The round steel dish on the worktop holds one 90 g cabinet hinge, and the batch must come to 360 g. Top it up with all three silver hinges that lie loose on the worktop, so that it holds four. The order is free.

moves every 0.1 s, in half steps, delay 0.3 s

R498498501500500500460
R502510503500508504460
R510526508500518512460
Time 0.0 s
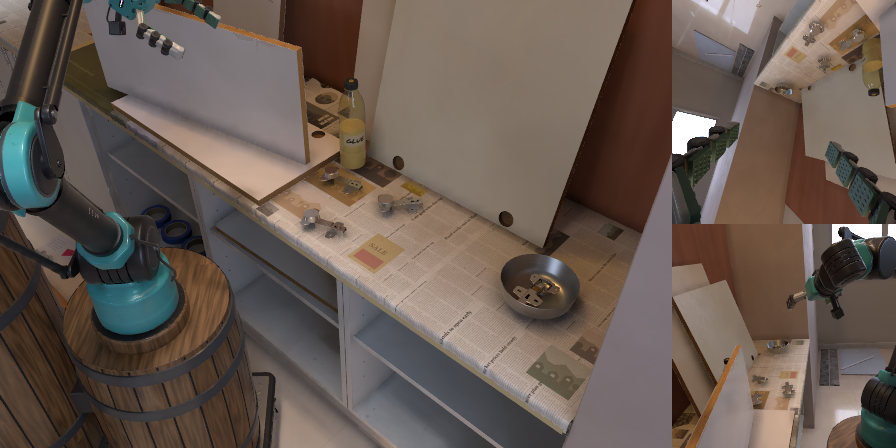C541 R437626521581550470535499594116

R520548516503532519500
R530566524507542529460
R536576527509546532460
R538578526510548534470
R537576524512548537500
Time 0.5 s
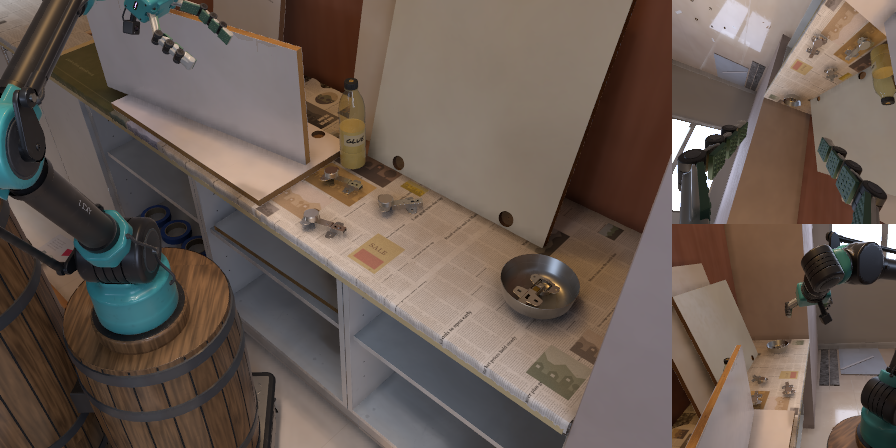C541 R440634523569559458551503586093

R535574525515546538500
R531570525517542537500
R529568527519542537500
R532568527525540539500
R535568528530538535500
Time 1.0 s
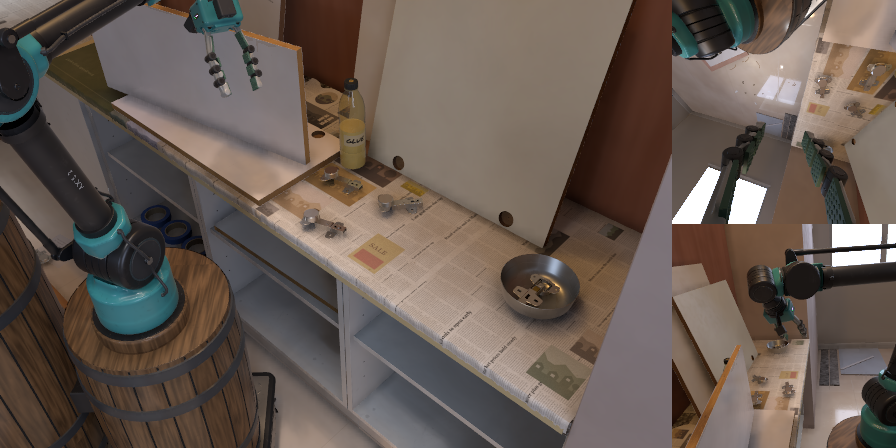C541 R450655530523580445580517558056

R536566529535536532500
R538566530540536529500
R543566529543536522500
R546566530547534515500
R548564531549534506500
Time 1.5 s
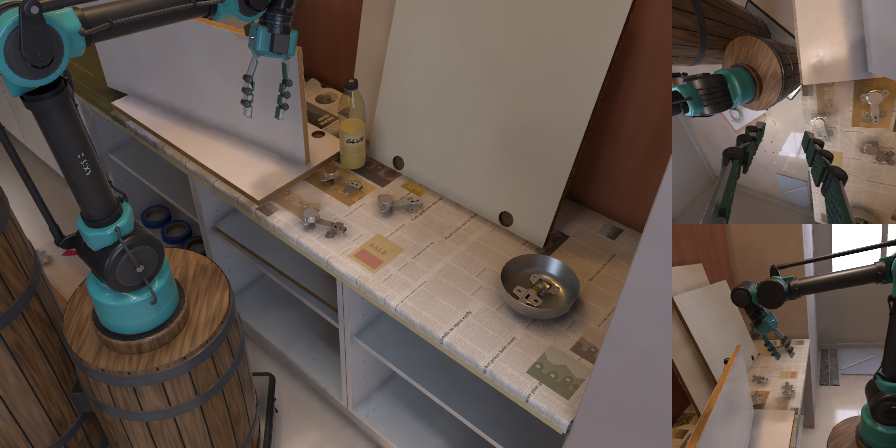C541 R460675538474592472588535532056

R553562530550534496500
R556560528549536487500
R558558527545536481500
R557556525539536475500
R557552522534534471500
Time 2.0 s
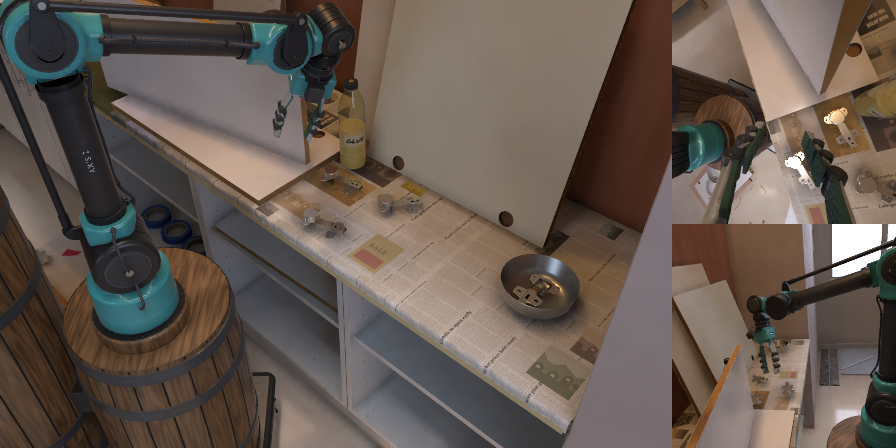C541 R475693546469592524595527517056

R549542516525530472500
R538532511516524478500
R524522508510516482500
R512510504
R503502501501502494500
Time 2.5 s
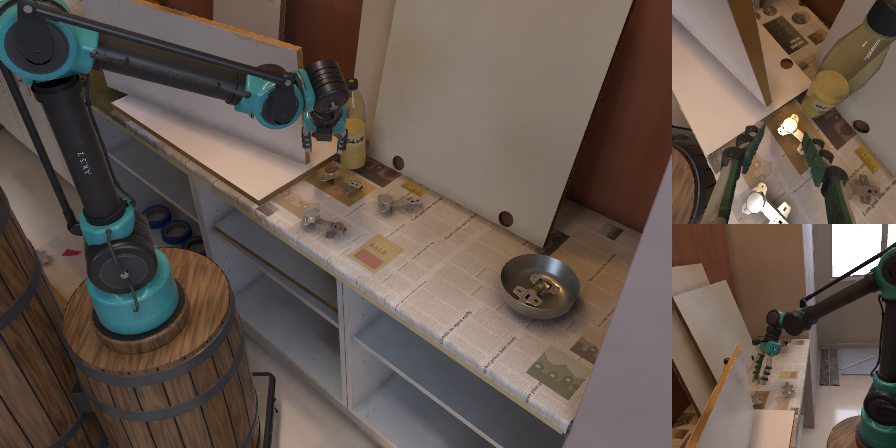C541 R488705551497585552600506496056

hold
hold
hold
hold
hold
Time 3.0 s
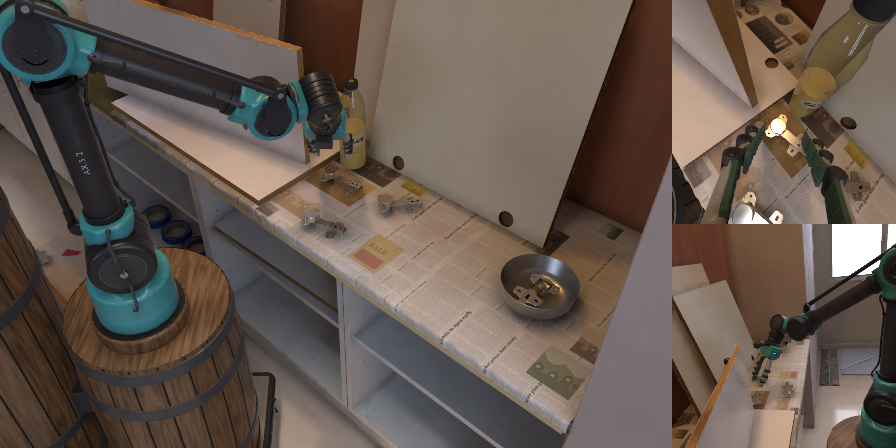C541 R491708551505584555600500491056

R497496502
hold
R497496499
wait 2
R495518508500504500500
R493538514
R491550520500504500500
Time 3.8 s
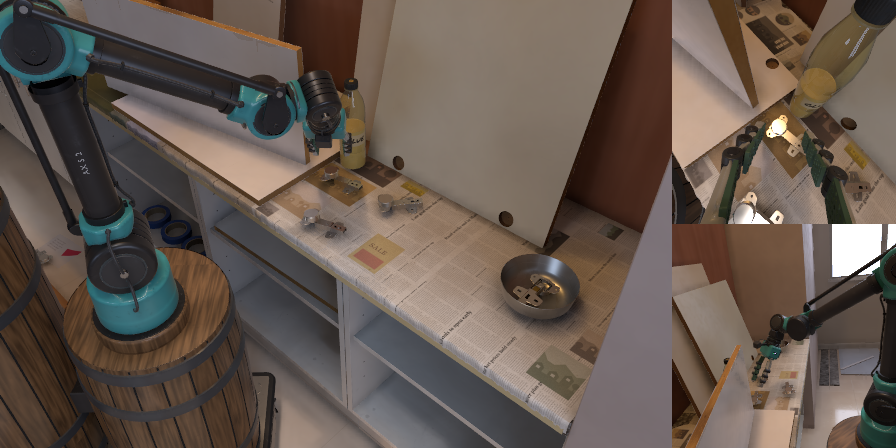C541 R490707552505584555600500491056

R494552520500504500500
R497548521
R500540519
R498530516
R498524511498500501460
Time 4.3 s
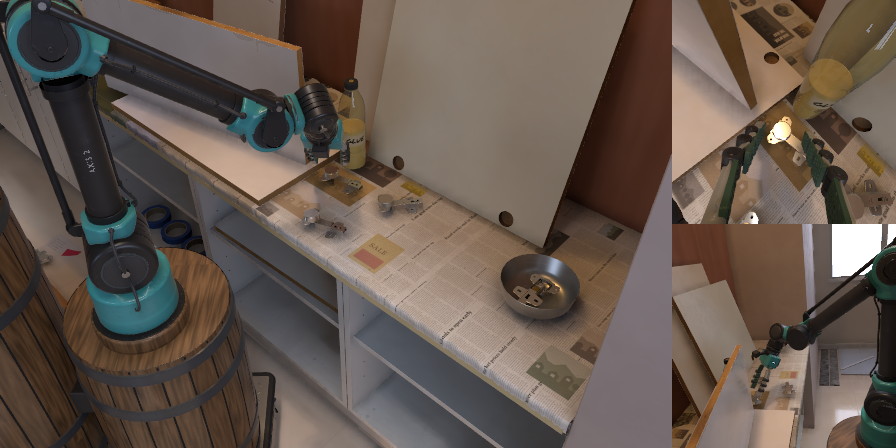C541 R489719556507583555599500487056

R500514507498500501460
R500504504500500500460
hold
R499498498500500500460
R499498498500500500460
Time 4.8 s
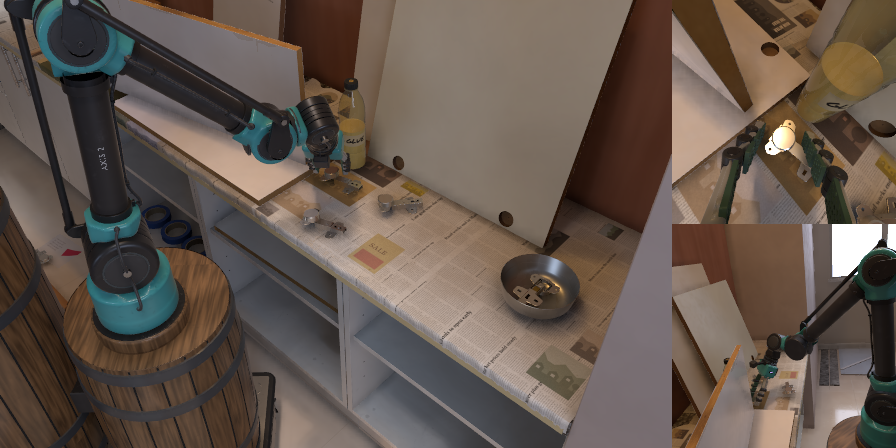C541 R489726559507584554599500487055

R499498498500500500490
R500498500500500500490
R498498501500500500490
hold
hold
hold
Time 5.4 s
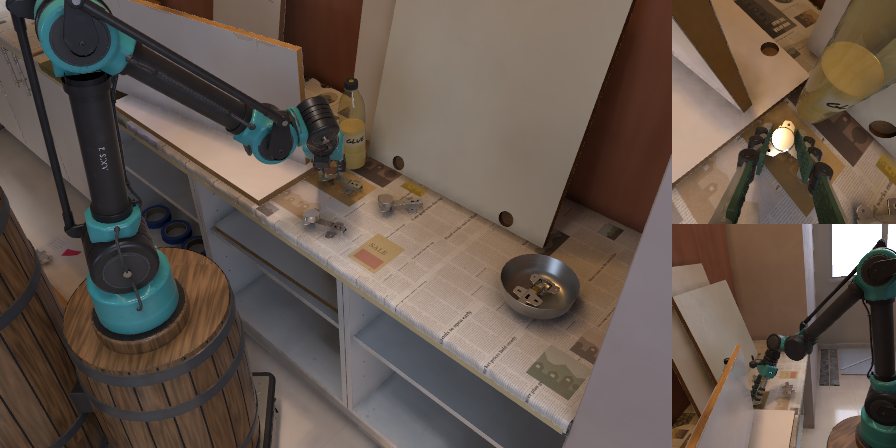C541 R489726559507584554599500487033

hold
R502474492500504500500
R507450481500510500500
R520438465500522500500
R535436451502532499500
R544444443502538499500
R549456442501540497500
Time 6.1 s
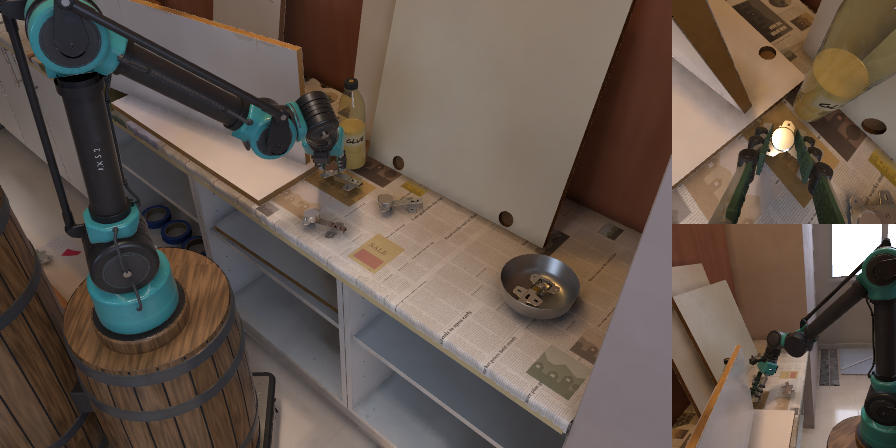C541 R490719557509584553598501482033

R552466445501540497500
R555472445501540497500
R559478443499540498500
R560482445499540498500
R561484444499540498500
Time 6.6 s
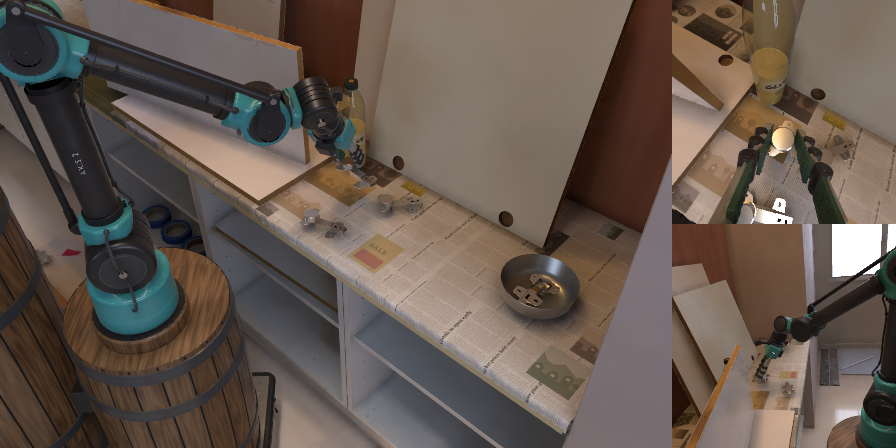C541 R503707542527583548586501450033

R563486443499540498500
R566488443501540497500
R566492443501540497500
R567494442499542498500
R567496442499542498500
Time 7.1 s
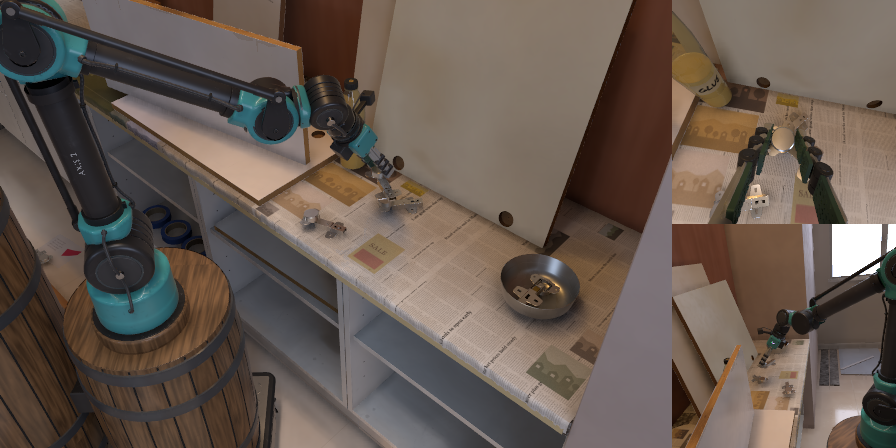C541 R519703527543583535563500423033

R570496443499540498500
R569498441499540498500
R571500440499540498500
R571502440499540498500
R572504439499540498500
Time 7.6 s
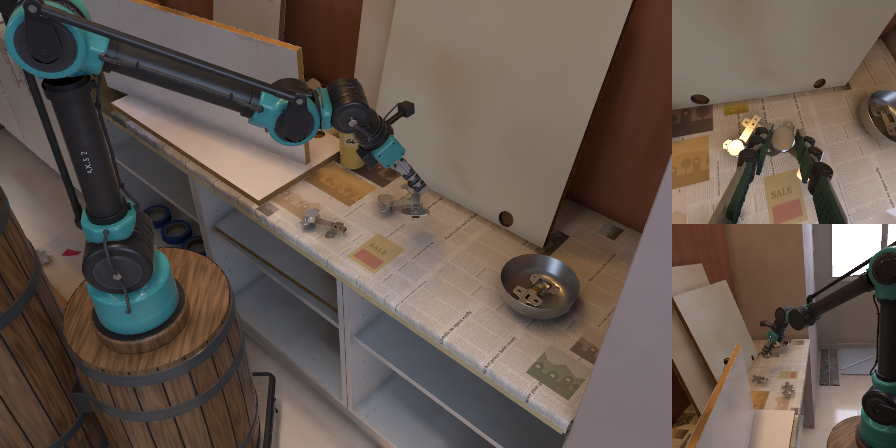C541 R537702512553583518532500405033

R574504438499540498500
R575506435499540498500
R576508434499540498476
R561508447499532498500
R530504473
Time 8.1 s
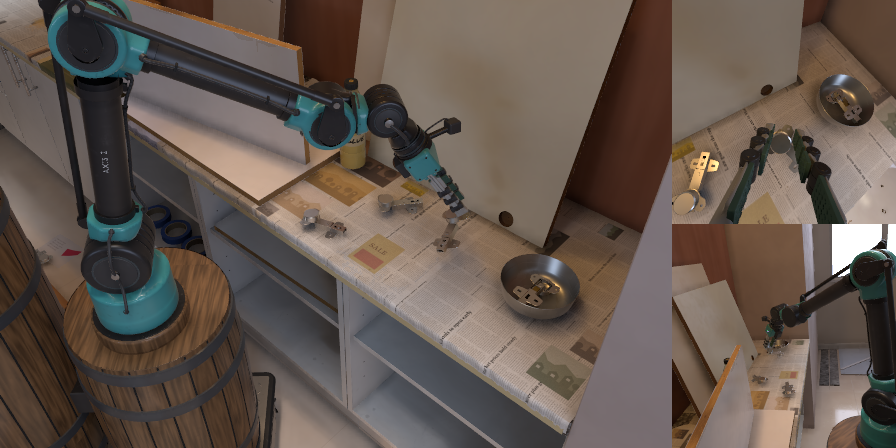C541 R556704495557582498496500400023

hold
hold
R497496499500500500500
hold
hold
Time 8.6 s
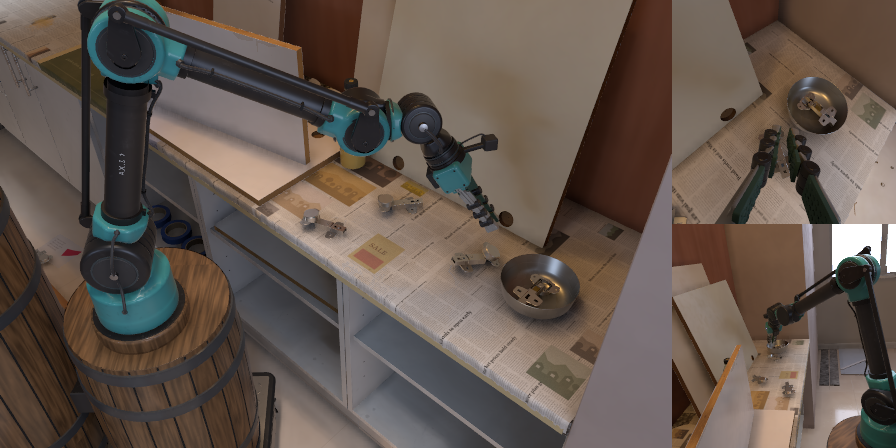C541 R566705486556582488478500402005

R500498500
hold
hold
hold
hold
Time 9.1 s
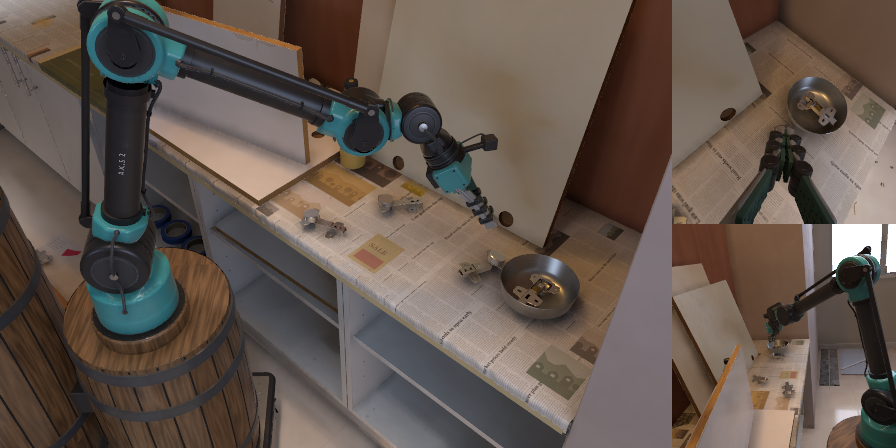C541 R566705486556582488478500402000

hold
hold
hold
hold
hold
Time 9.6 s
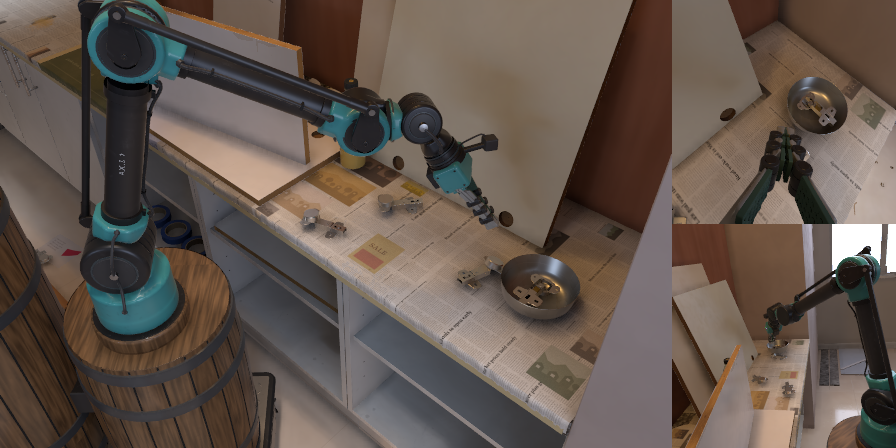C541 R566705486556582488478500402000

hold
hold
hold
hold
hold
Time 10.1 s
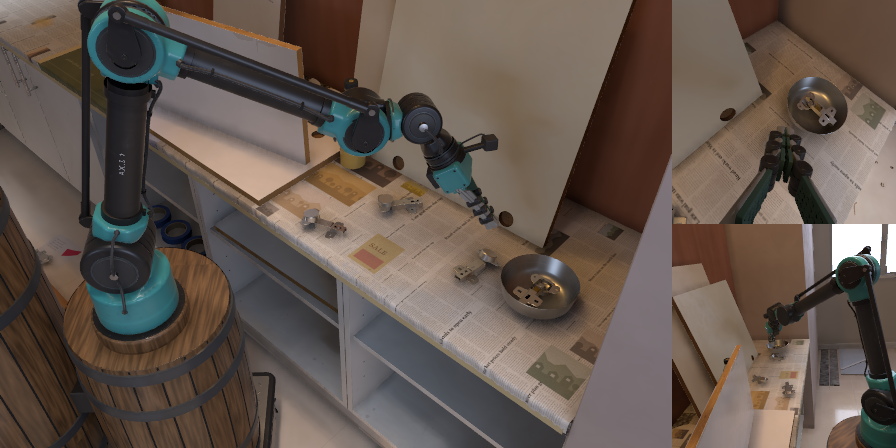C541 R566705486556582488478500402000

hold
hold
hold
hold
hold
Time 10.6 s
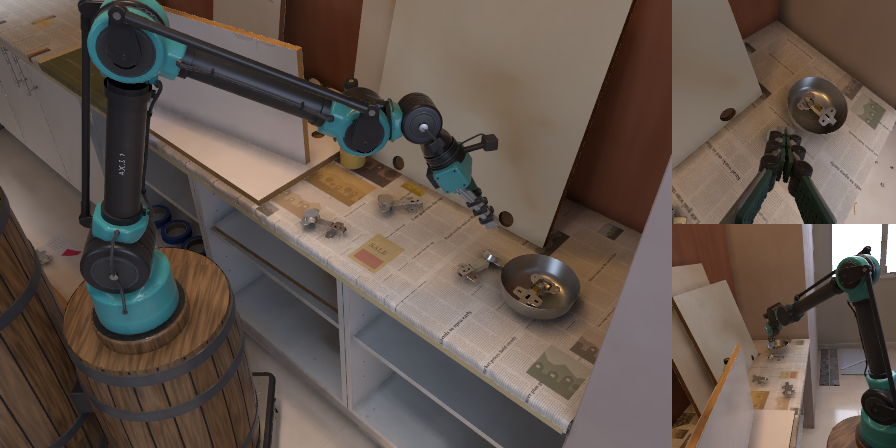C541 R566705486556582488478500402000

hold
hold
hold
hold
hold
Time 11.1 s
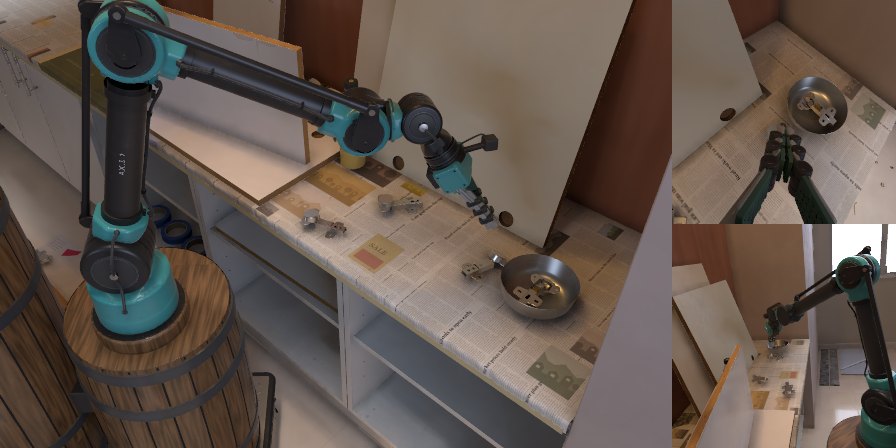C541 R566705486556582488478500402000

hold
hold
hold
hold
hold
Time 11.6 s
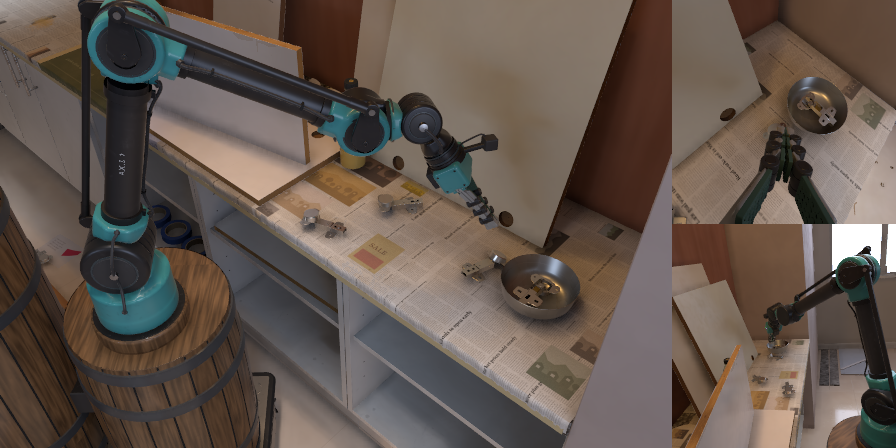C541 R566705486556582488478500402000

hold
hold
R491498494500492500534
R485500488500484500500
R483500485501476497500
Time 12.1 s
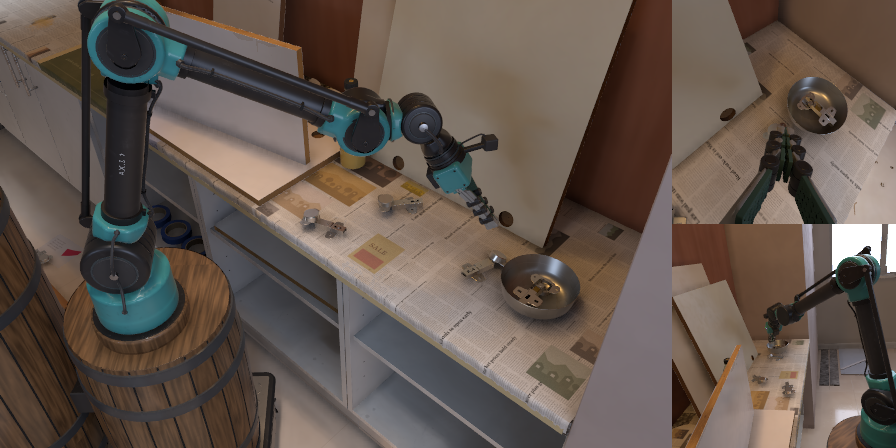C541 R566705486556582488478500402000

R483502485501470497500
R481504486500466500500
R484504486500464500500
R485504488499464498500
R486506490499464498500
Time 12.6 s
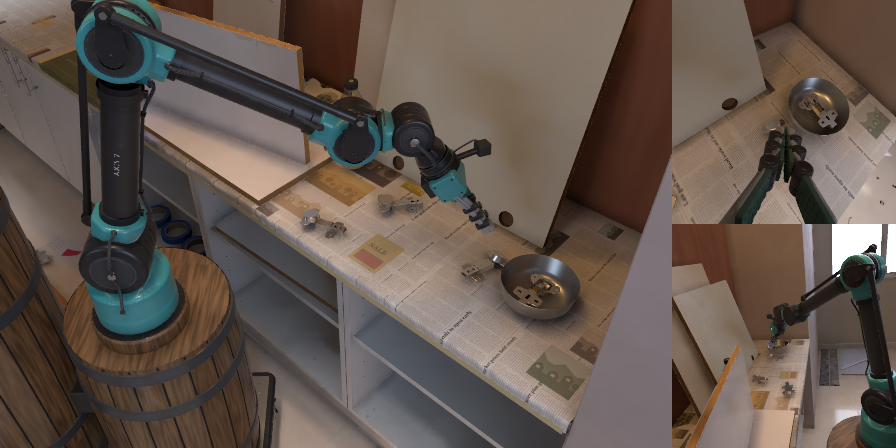C541 R563706483558582497495500400004

R486508490500466500500
R485508488500466500500
R486510490502468499500
R489510490502470499500
R490512492500476500500
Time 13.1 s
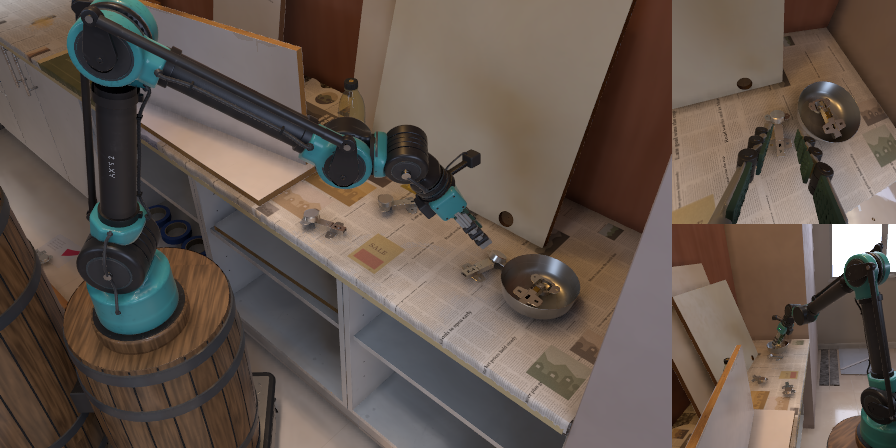C541 R559709480556581517530500405034

R492510495500482500500
R495508496
R498506497
hold
hold
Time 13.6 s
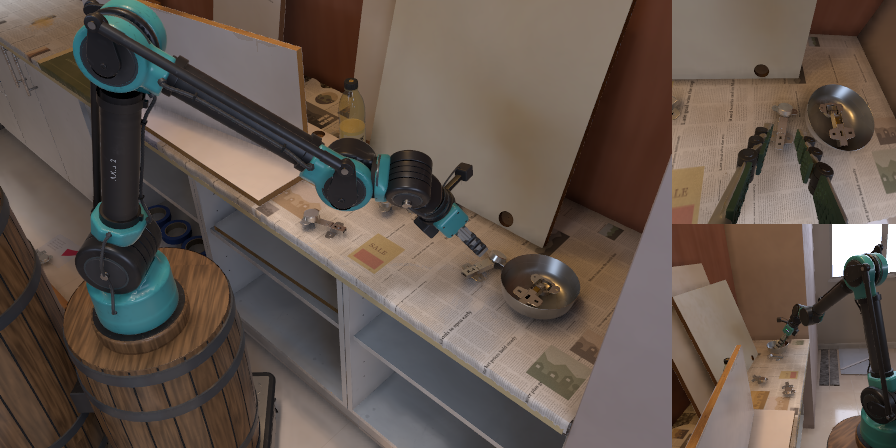C541 R557712478551581530550500414034

hold
hold
R510522508
R521546515499498498500
R526558519
R522554516498500501500
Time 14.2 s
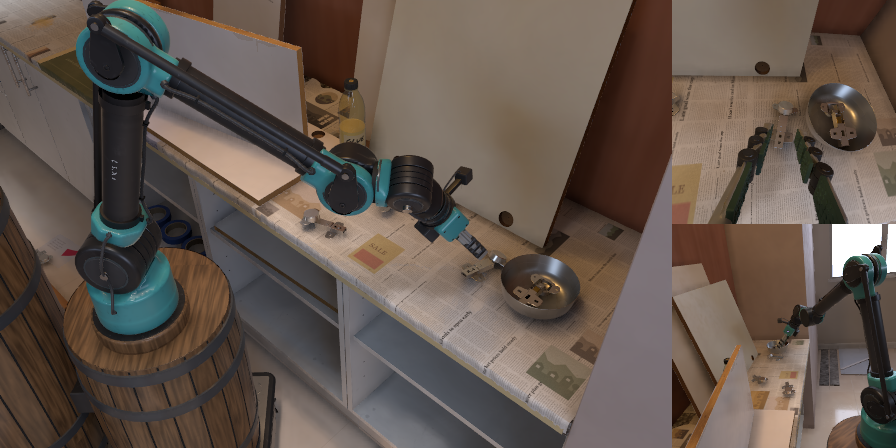C541 R557715478551581530550500414034

R520544513
R516532511500500500466
R507518507
R502506503
hold
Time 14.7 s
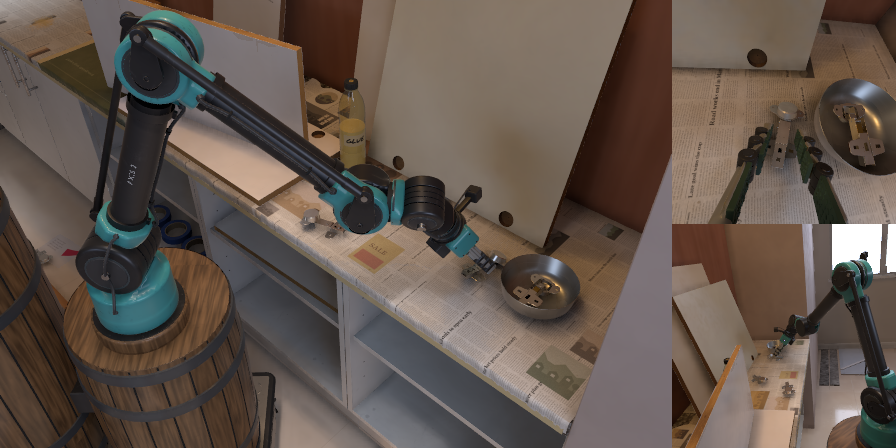C541 R564728482551581530551500414034

hold
hold
hold
hold
hold
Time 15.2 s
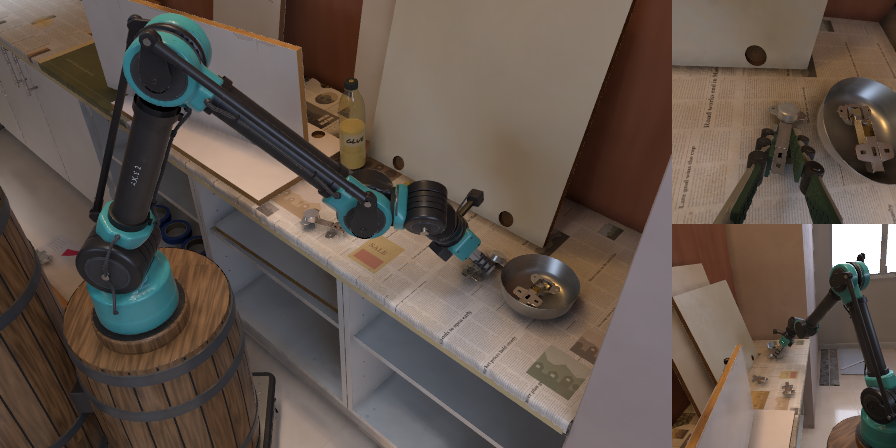C541 R564729482551581530551500414017

R493474504
R491448508
R490422511
R499410506
R524424475
R553450442502500496500
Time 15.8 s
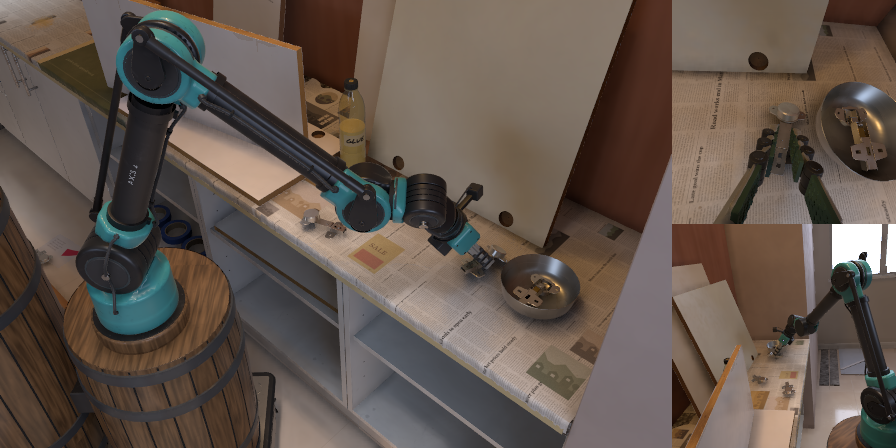C541 R564724483551581530551500414017

R571478421
R571496418
R567510423501502497500
R559520433
R544526450
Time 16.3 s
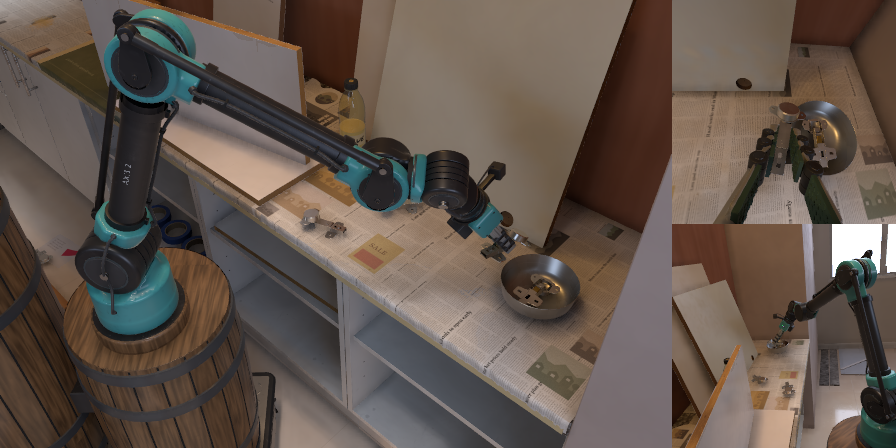C541 R574709471551580531551500414017

R530526466
R515516483
R504506495
hold
R498496501
